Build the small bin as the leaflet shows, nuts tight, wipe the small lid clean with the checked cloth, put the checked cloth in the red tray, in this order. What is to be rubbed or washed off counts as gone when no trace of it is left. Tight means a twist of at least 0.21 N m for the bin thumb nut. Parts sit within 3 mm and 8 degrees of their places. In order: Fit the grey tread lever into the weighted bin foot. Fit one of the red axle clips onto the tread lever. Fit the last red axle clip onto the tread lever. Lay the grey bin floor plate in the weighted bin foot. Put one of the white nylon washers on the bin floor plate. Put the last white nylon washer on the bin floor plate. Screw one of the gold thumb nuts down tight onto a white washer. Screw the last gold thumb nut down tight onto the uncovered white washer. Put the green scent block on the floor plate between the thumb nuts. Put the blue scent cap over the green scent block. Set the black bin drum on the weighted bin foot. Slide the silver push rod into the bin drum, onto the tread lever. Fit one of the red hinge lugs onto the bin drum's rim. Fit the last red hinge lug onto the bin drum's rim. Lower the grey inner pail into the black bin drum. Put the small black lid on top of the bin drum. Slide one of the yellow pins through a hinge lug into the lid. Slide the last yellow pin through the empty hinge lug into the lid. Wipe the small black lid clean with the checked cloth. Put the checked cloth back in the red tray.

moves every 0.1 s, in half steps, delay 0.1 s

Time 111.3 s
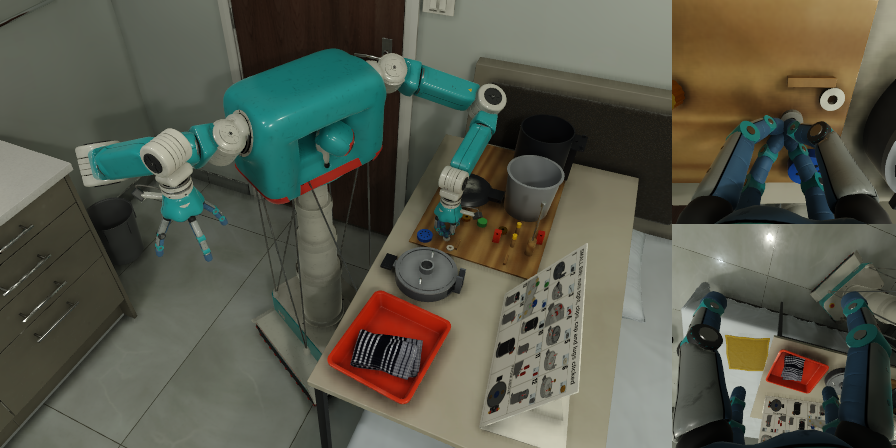C544 R419700445500600501581500558126t500427623i572500623m500572623r428500623e367679483 L578806547500600499532499405000t500507624i508500623m500495620r496500622e610727607

L500472502
L500476500i458500453
hold
hold
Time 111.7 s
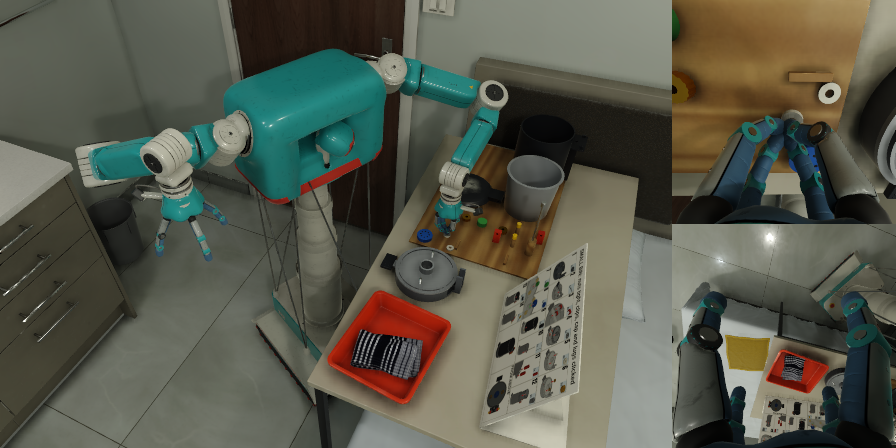C544 R419700445500600501581500558126t500427623i572500623m500572623r428500623e367679483 L578802548500600500532500405000t500507624i508500624m500495620r497500622e611725607

hold
L502472498500490500500t500469474i461500459m500533467r535500463
L502450496500478500500t500486488i478500481m500516486r517500484
L503460492500468500500t500509498i506500497m500491500r490500499
L503482492500464500500t500517499i517500499m500481502r479500501
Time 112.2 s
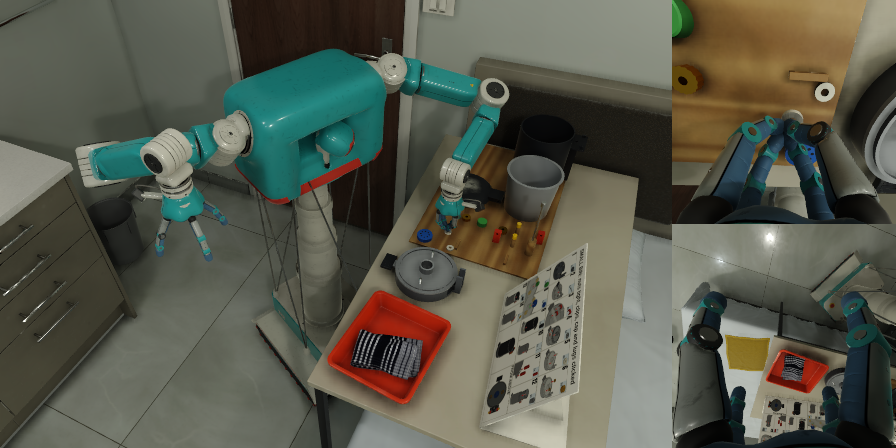C544 R419700445500600501581500558126t500427623i572500623m500572623r428500623e367679483 L579797547500600500539500408000t500507624i508500624m500495621r496500622e611722608

L501494494502476500500t500519500i520500500
Lt500512501i515500502
Lt500504501i506500501
L500498502m500497501
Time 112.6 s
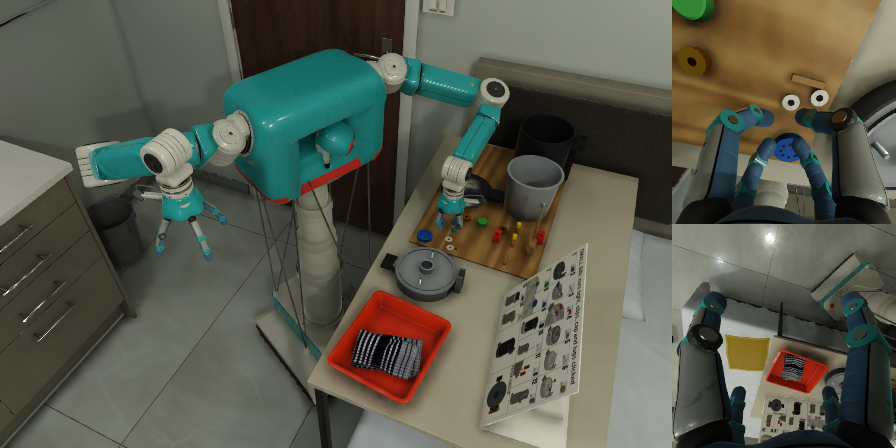C544 R419700445500600501581500558126t500427623i572500623m500572623r428500623e367679483 L579795546500600501554500416034t500525622i524500622m500478622r478500623e611723607

hold
hold
hold
L500498502
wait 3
L502504496498512500500
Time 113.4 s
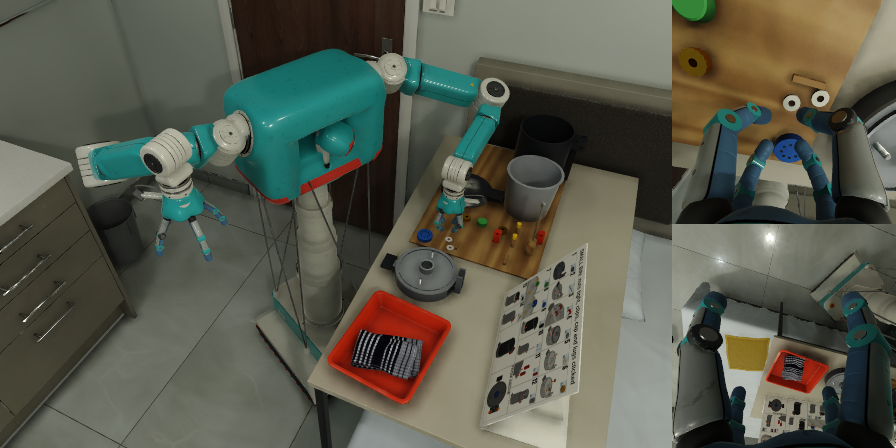C544 R419700445500600501581500558126t500427623i572500623m500572623r428500623e367679483 L579795546500600501554500416036t500525623i525500623m500475623r475500623e611723607

L503510492498524500500
L505516491500530500500
L507518489500528500500
L503526492498520500500
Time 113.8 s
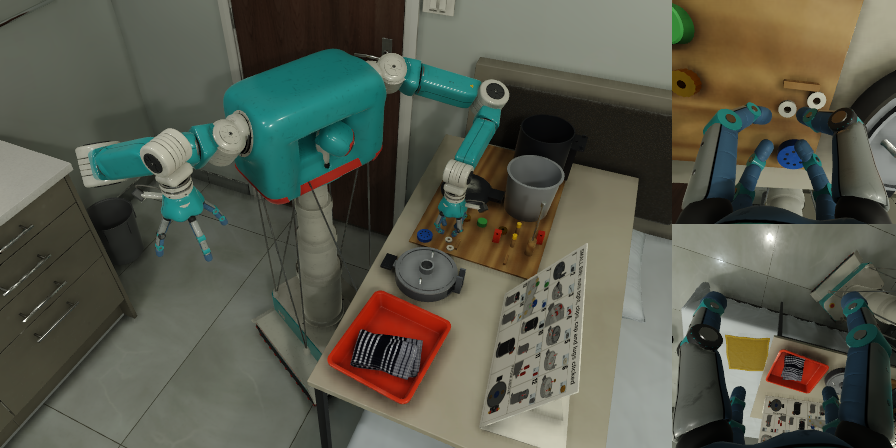C544 R419700445500600501581500558126t500427623i572500623m500572623r428500623e367679483 L580798544500600500539500408036t500525623i525500623m500475623r475500623e611723606

L500534496498512500500
L500534502
L500524500
L500512500
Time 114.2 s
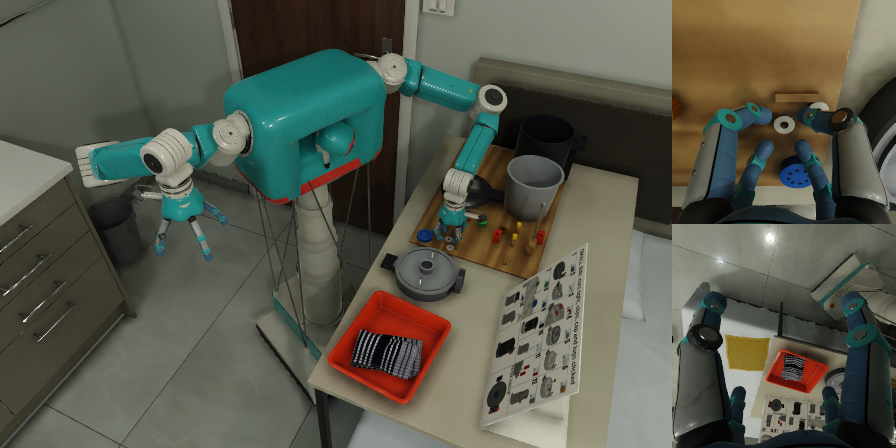C544 R419700445500600501581500558126t500427623i572500623m500572623r428500623e367679483 L581805543500600500532500405036t500525623i525500623m500475623r475500623e610727605

hold
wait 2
Lt500494500i496500500m500505500r505500500
hold
Lt500494500i495500500m500505500
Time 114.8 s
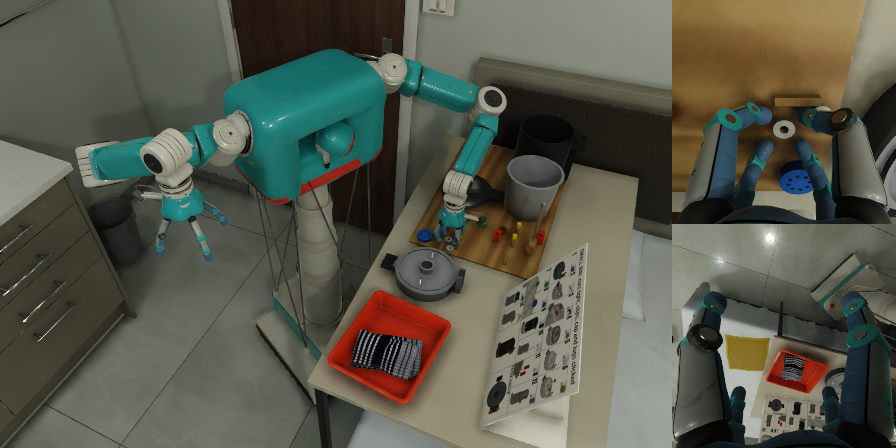C544 R419700445500600501581500558126t500427623i572500623m500572623r428500623e367679483 L581806543500600499532500405035t500524623i524500623m500476623r476500623e609728604

Lt500494500i495500500m500505500r505500500
Lt500495500i495500500m500505500r505500500
Lt500494500i495500500m500505500r505500500
Lt500494500i495500500m500506500r505500500
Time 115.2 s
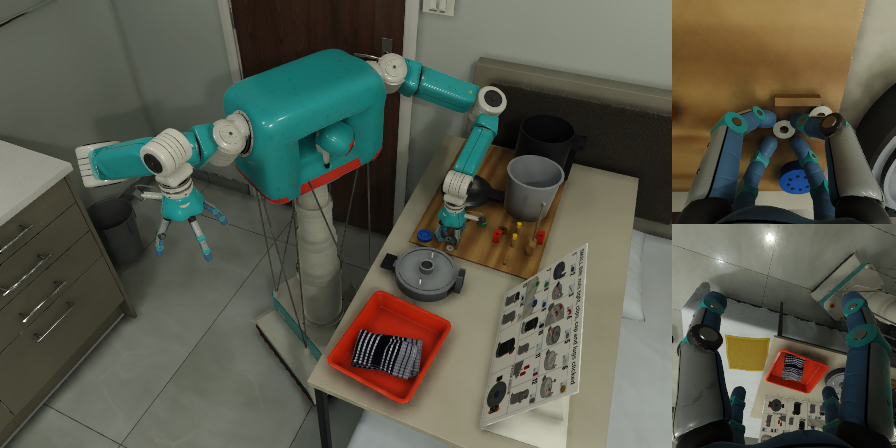C544 R419700445500600501581500558126t500427623i572500623m500572623r428500623e367679483 L581806543500600499532499405021t500516623i519500623m500482623r482500623e609728604

Lt500494500i495500500m500506500r505500500
Lt500500499i495500500m500501499r505500500
Li499500500r506500500
Lt500494497i495500497m500508496r505500497
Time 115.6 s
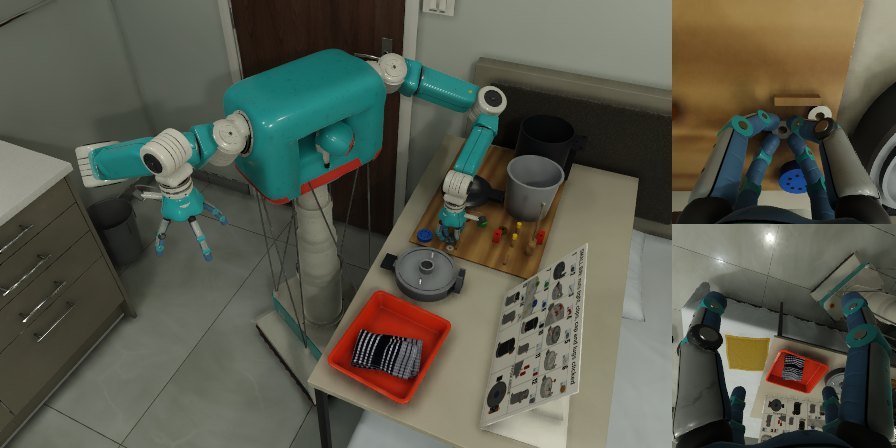C544 R419700445500600501581500558126t500427623i572500623m500572623r428500623e367679483 L581806543500600499532499405015t500513624i514500624m500484625r486500624e609728604

Lt500491497i491500495m500512495r509500495
hold
Lt500494498i491500496m500510496r508500496
Lt500494497m500511495r508500495
Li491500495
